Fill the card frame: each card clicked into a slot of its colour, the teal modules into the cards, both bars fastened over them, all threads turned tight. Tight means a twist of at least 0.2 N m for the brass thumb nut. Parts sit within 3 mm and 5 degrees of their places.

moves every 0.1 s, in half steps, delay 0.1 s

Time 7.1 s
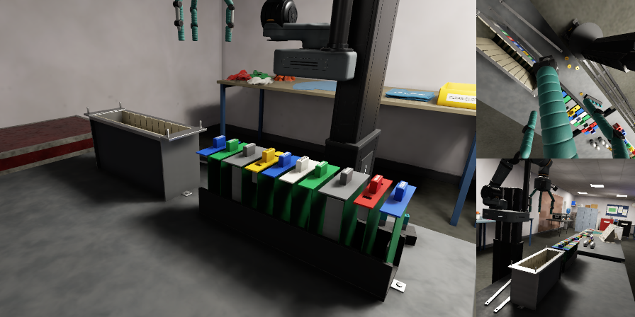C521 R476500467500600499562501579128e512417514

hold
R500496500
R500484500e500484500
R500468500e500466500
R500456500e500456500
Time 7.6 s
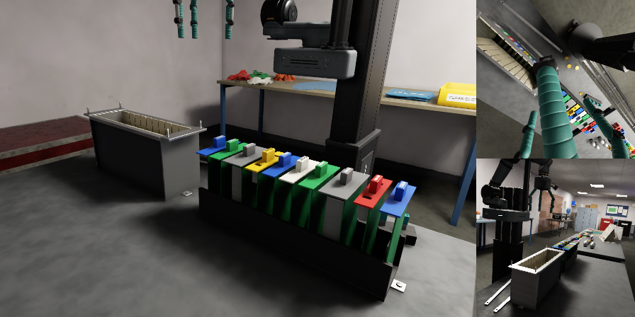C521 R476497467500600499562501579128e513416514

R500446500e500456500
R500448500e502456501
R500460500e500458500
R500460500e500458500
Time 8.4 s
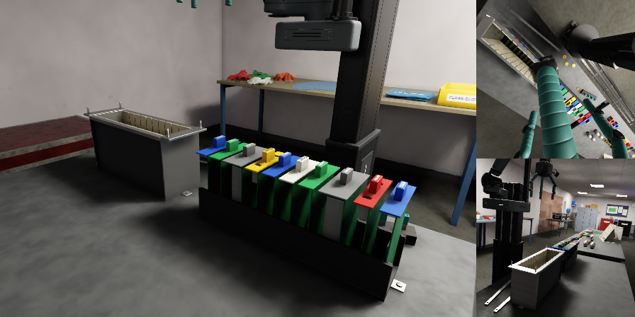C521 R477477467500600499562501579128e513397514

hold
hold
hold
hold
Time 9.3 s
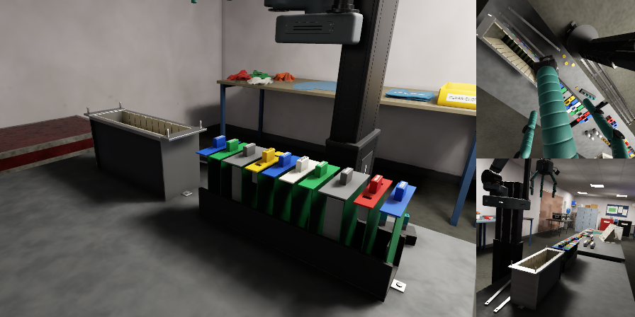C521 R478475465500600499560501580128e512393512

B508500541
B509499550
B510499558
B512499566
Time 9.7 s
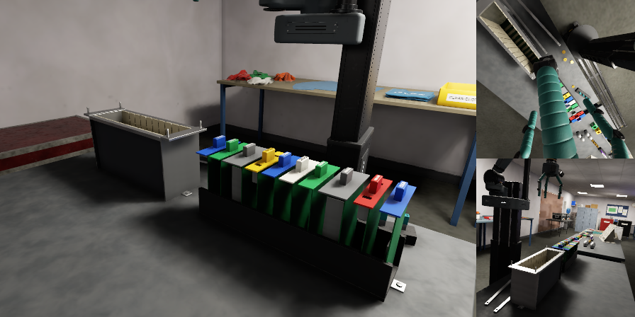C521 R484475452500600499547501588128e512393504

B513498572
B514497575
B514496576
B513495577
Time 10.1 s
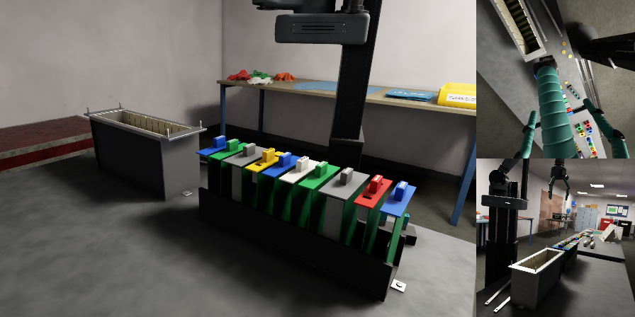C521 R496475437500600500529500596128e513393495

B513494576
B512494573
B511494568
B509494561
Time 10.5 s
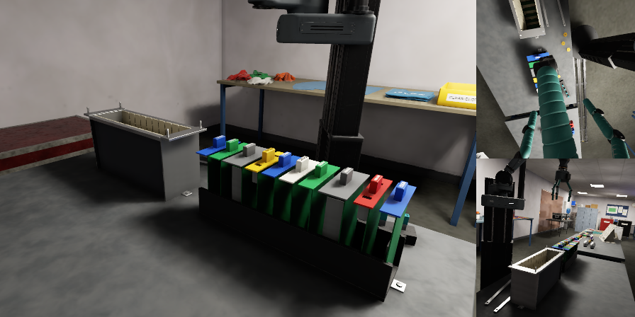C521 R516475424500600500504500600128e518393483

B508494553
B506495544
B504496534
B502499523
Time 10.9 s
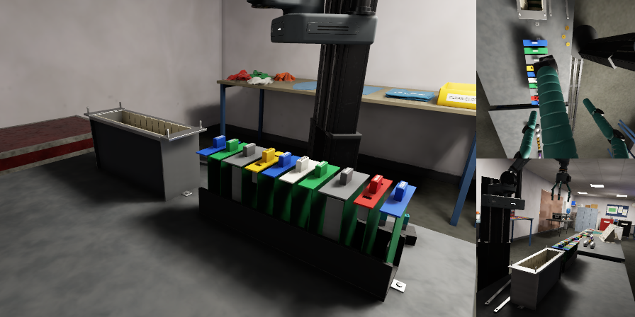C521 R529475420500600500490500599128e523393478

B501500512
hold
hold
R497504501500498500460
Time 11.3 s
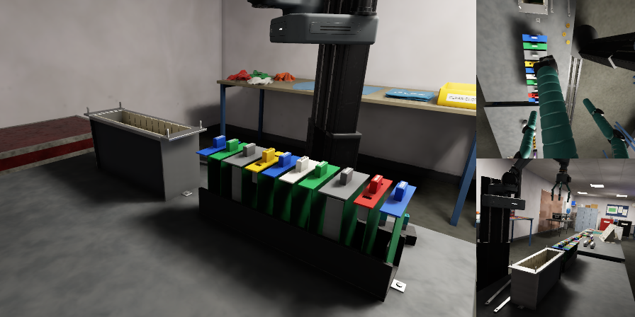C521 R531475419500600500488500599128e524393477

R490524497500490500460
R481548493500482500460
R472568489500474500460
R466580488500468500460
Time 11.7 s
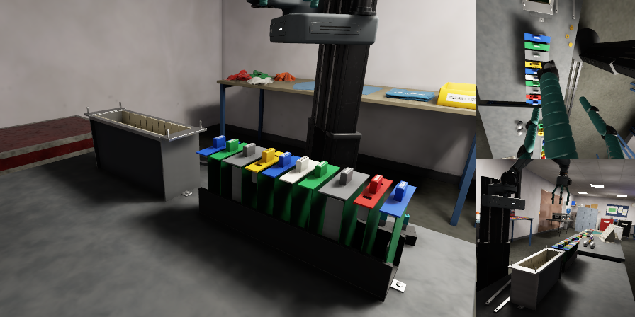C521 R528485417500600500475500597104e522396474

R461586488500464500460
R461588488498464499460
R462588486498466499460
R461586488498466499460
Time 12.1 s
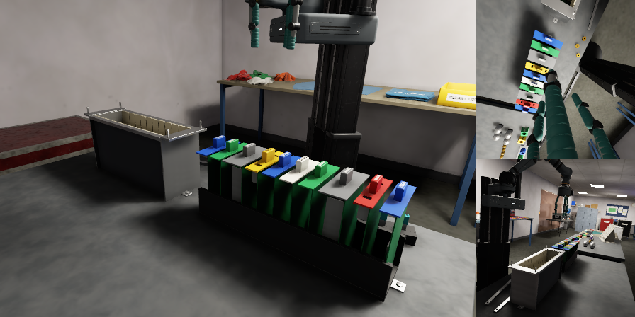C521 R520502415500600500453500588072e520401469

R462586486498464499464
R462586486497464501500
R466582488497466501500
R470574490498468499500
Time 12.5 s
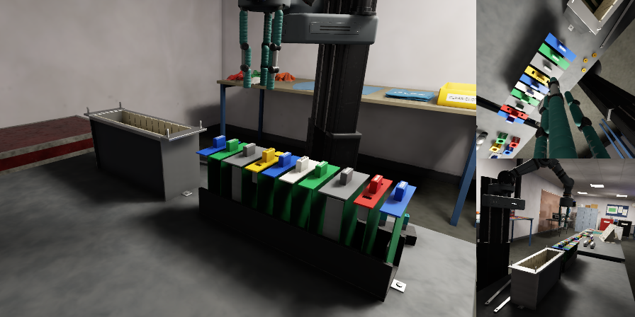C521 R512523412500600500429500571032e514415459

R476564490498476499500
R483554494499486502500
R493540496
R498528499
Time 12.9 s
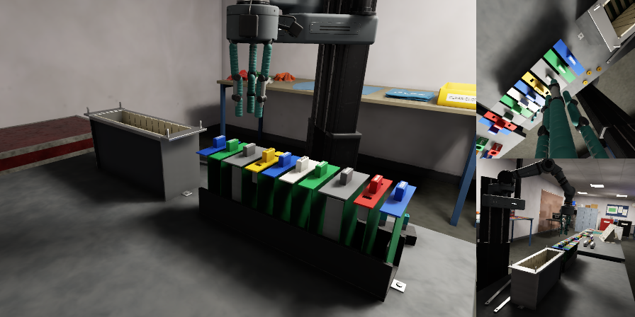C521 R508534410500600501421499561032e512422455

R500516500498500499500
R500506500
R500502500
hold
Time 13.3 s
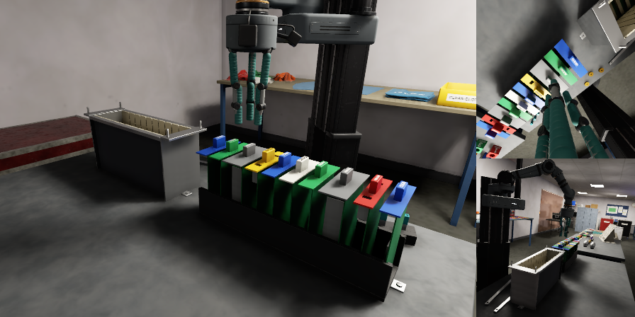C521 R508538410500600500421500561032e511424454

hold
hold
R500524496
R500546491
R501554489
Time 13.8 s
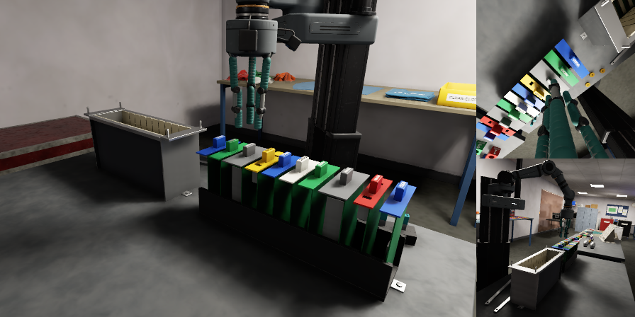C521 R508543409500600500421500561032e511428451

R500550491
R499546497
R500538500
R500522500
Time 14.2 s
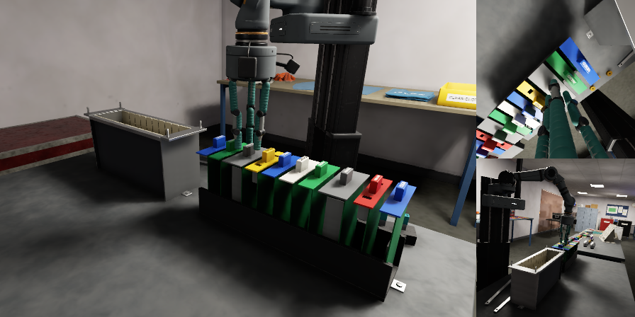C521 R508552408500600500421500562032e511435448

hold
hold
R502498501500500500468
R500500500
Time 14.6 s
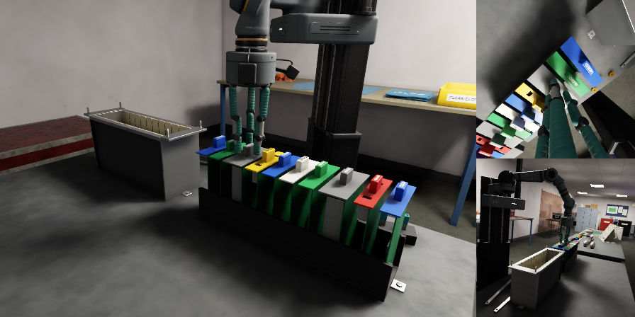C521 R508554408500600500421500562032e511437448

R500500500
hold
hold
hold
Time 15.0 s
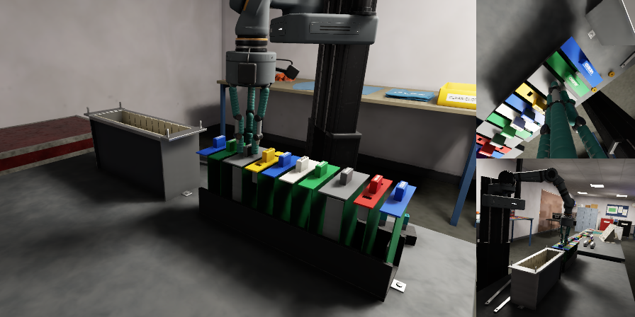C521 R508554408500600500421500562021e511437448

hold
hold
R500496500
R500470500
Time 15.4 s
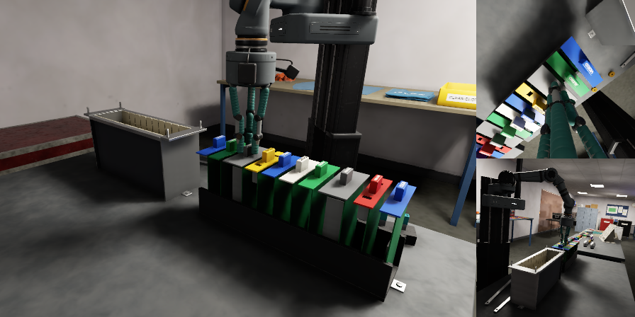C521 R508554408500600500421500562020e511437448

R500436500
R500406500
R502394501
R500386500
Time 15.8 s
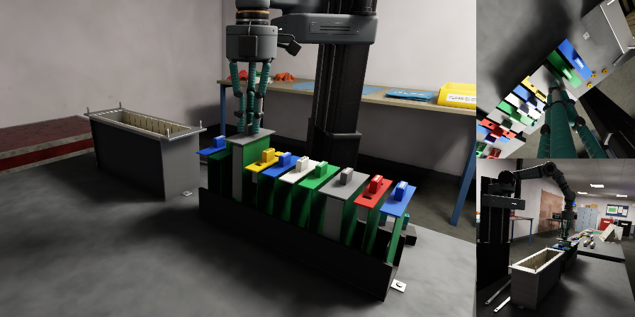C521 R508539408500600500421500562020e511428451

R498384499
R499386497
R497390501
R486396511
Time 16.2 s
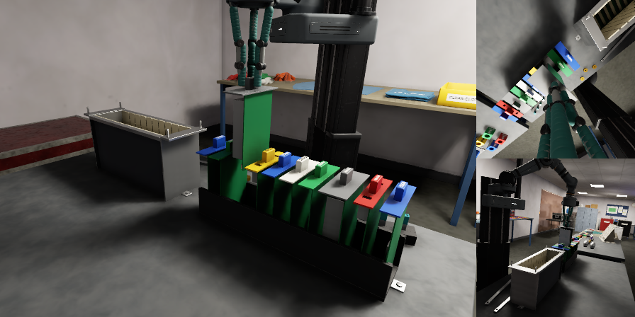C521 R508514408500600500421500561020e512413458

R471410523
R443444543
R421478561
R412494570
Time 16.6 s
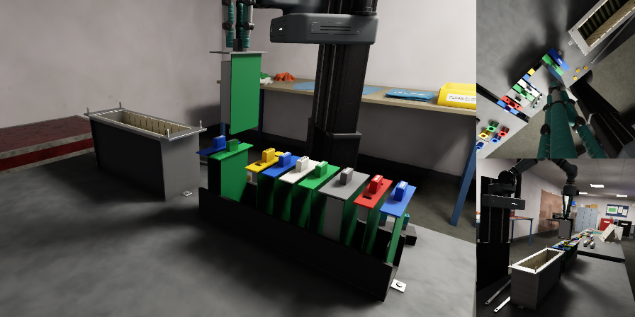C521 R499499415500600500421500561020e510403467

R412496570
R415498570e456496554
R416498570
R416496570
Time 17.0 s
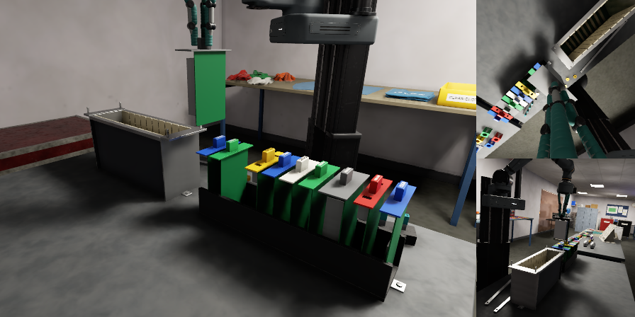C521 R479499430500600500421500561020e499401479

R414496571
R415498570
R415498570
R417498569
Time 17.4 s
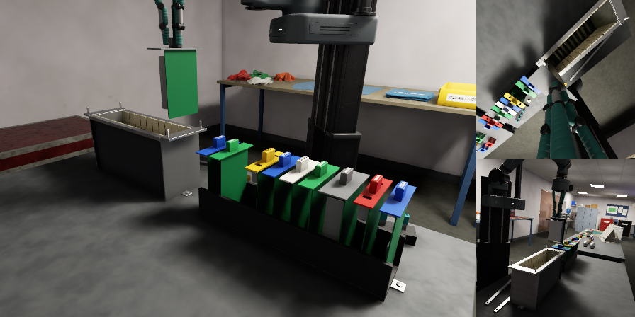C521 R458499447500600500421500561020e488400491

R416498570
R415498570
R415498570
R415498570
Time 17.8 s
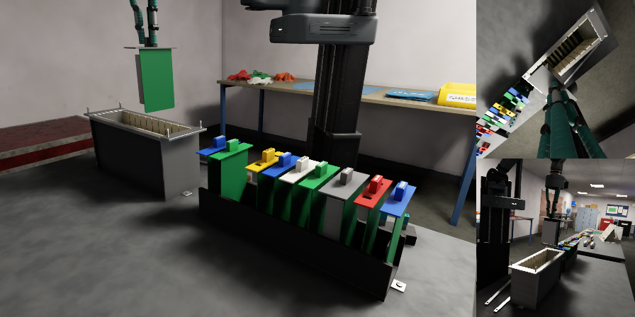C521 R439499462501600500421500561020e478403500

R416498568
R415496570
R415498570
R415498570
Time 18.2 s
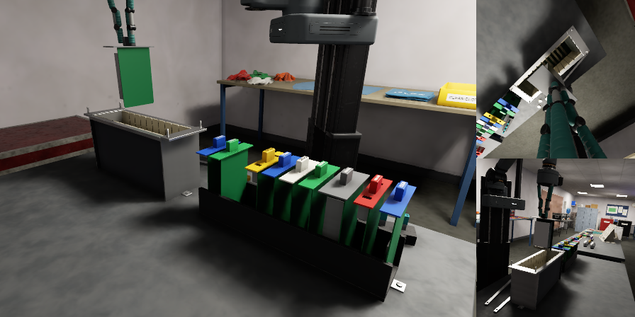C521 R419499478501600500421501561020e467408507

R416498566
R423502562
R434510552
R457520533
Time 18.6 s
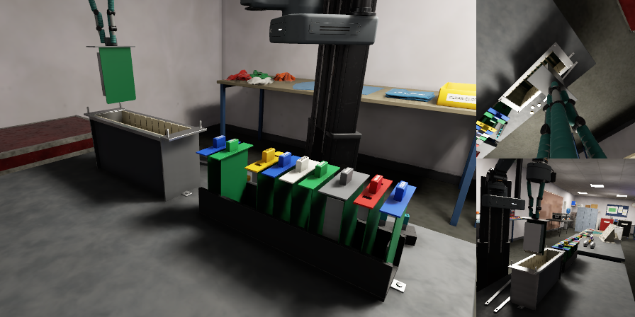C521 R404500490501600500421501561020e459415511

R480526513
R496520503
R503510499
R503502499
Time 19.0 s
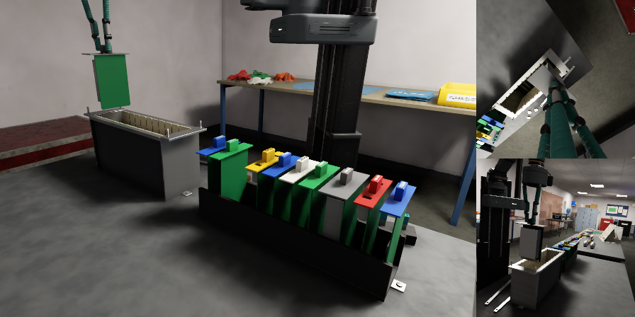C521 R400505493500600500421500562020e455421512

R503500499
hold
hold
hold
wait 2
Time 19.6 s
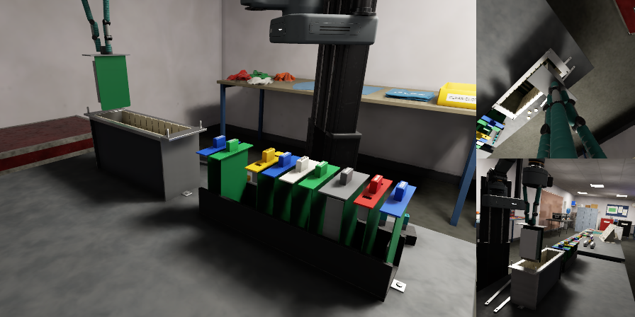C521 R400505493500600500421500561020e455421512

R503496499
hold
hold
hold
R496510498
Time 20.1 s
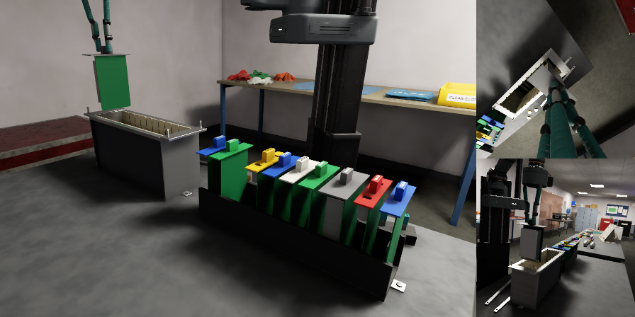C521 R400505492500600500421500561020e455421512

R493522496
R495522497
R498518499
R503514499
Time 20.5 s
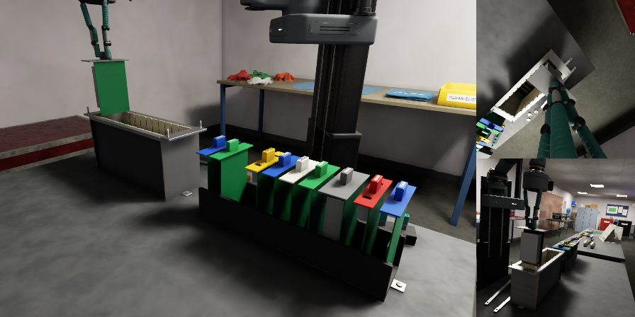C521 R399510492500600500421500561020e454424512

R503512499
R502508501
hold
R500498500498500499500
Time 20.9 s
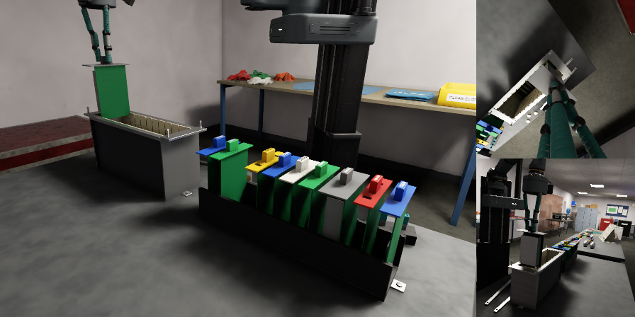C521 R399513492500600500421500561020e453425511

hold
hold
R503520499
R503548499
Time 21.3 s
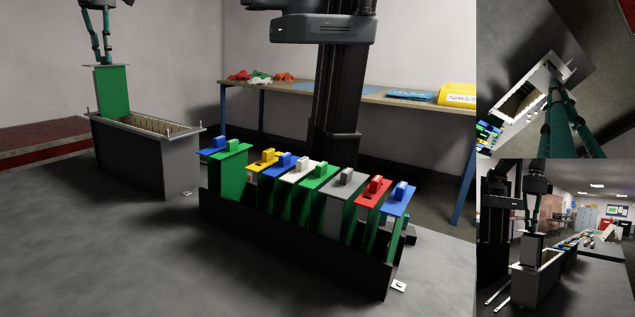C521 R399513492500600500421500561020e453425512

R501570498
R501580498
R503584499
R503582499500500500500
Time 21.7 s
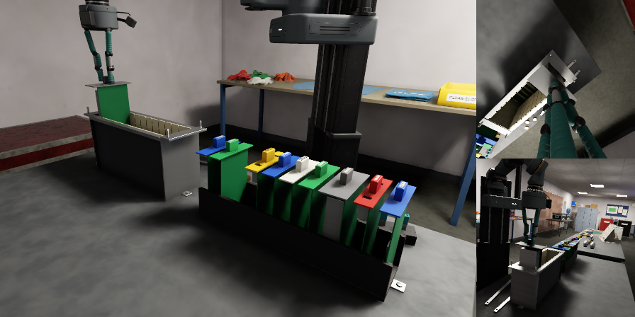C521 R399530492500600500421500562020e451432511

R503578499
R504570497
R504554497
R504538497
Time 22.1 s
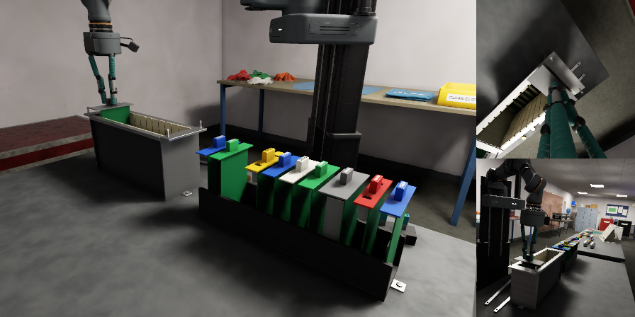C521 R399546492499600500421499562020e448443510

R504532497
R504526497
R506522496
hold
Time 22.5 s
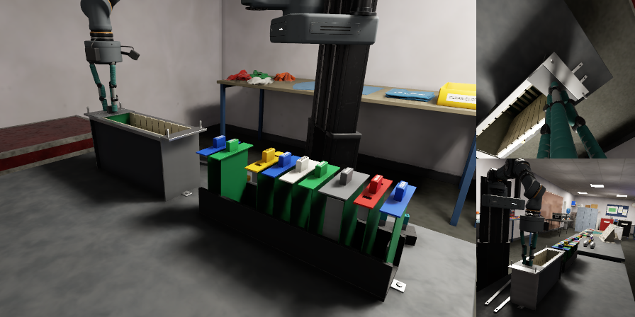C521 R399551492499600500421500562020e447448509

hold
R504506495e505500504
R504494495
R504492495
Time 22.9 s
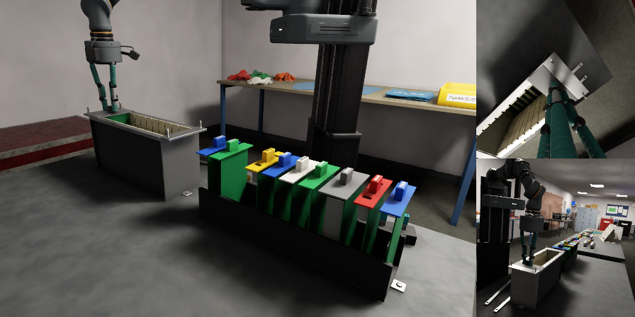C521 R399551492499600500421500562020e447448510

hold
hold
R504494495500500500510
R504494495500500500507
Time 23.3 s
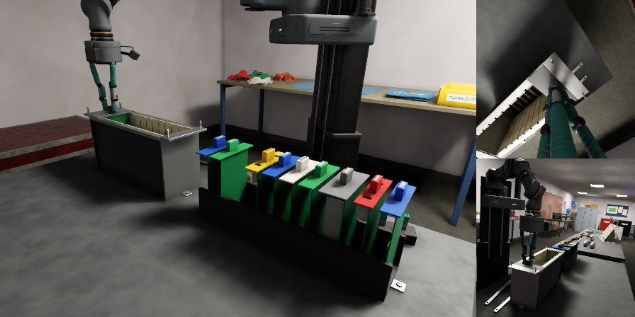C521 R399551492499600500421500562020e447448510

hold
hold
R504484500
R504460502
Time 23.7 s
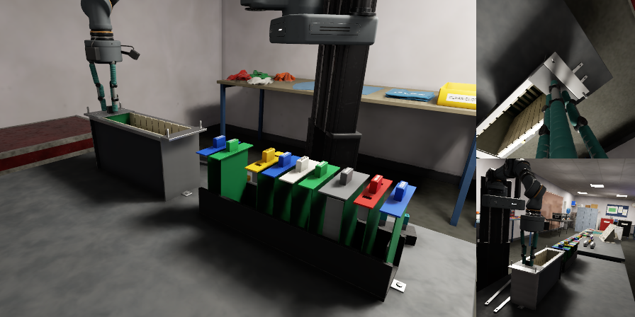C521 R399550492499600500421499561027e448447510

R515444492501500498505
R538446472
R561464452
R576484439
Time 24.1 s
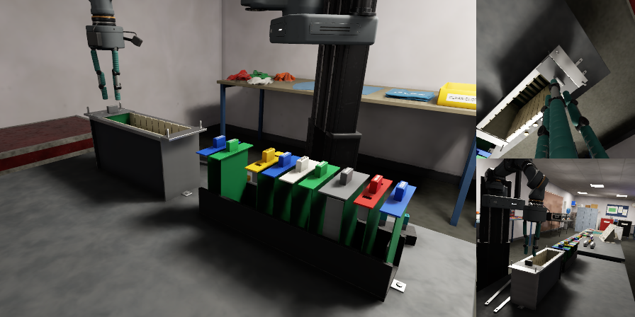C521 R406539486499600500421499562032e452434507

R584496434
R584498432
R587500431
R587500431
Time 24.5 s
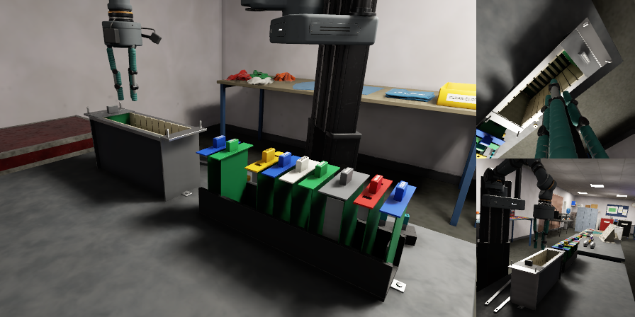C521 R425538472499600500421499562032e462426498

R587500431
R585498430
R586500433
R584500432e548494457
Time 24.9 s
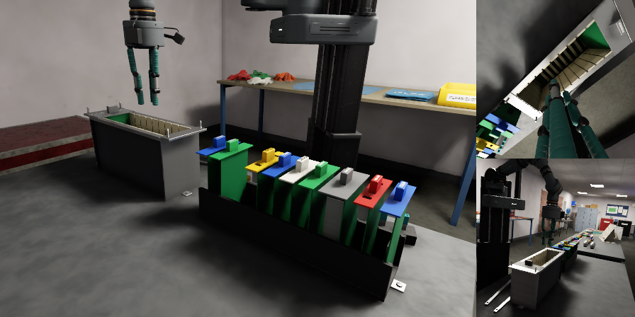C521 R442538459499600500421499562032e469423490

R584500432
R584500432
R586500433
R586500429498500499500
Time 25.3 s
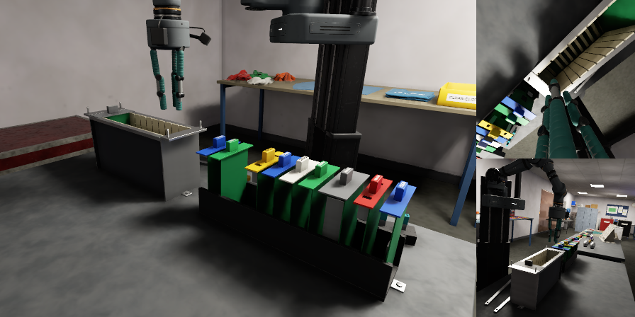C521 R464538442500600501421499562032e483422477

R585500430
R584500432
R584500432
R585500430
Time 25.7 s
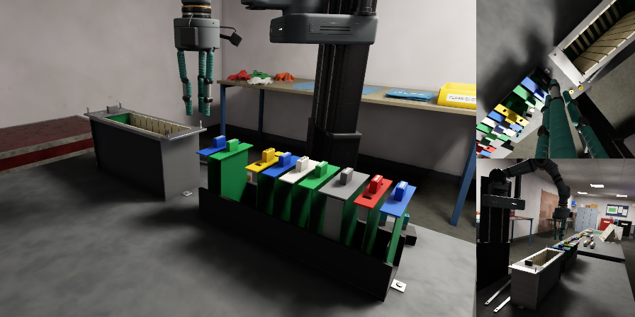C521 R480538429500600500421500562032e492422469

R580504437
R567510446
R547518463
R521524484
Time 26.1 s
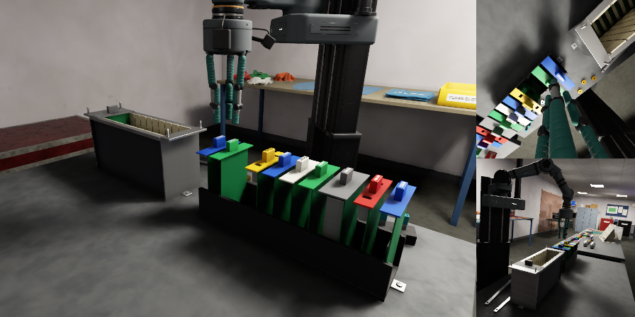C521 R497540416500600500421500562032e503424459

R504522495
R500514500
hold
hold
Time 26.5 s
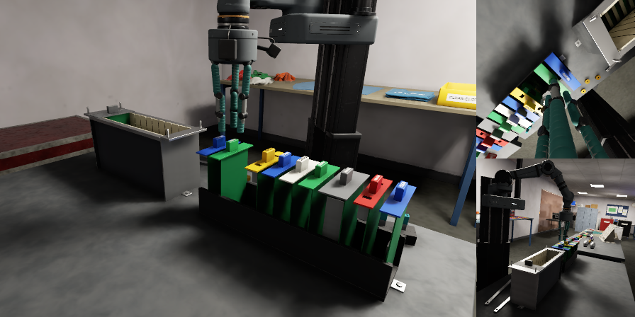C521 R498544415500600500421500562032e505428456

hold
R497522501
R497542501
R497550501
